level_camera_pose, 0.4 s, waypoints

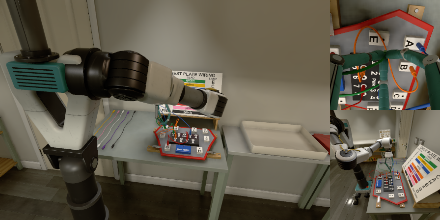R -1 579 949, 15 99 6, 53 -13 84, 2, tips 0 -8 201, 7 4 200, -7 1 200. Base. Camera 1549, 1 46 89, 100 -2 0
R500645487515599506553487584002t500500500i500500500m500500500 B500500500

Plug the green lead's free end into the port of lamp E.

R500647487516599506552486584001t500505498i495496498m503500499
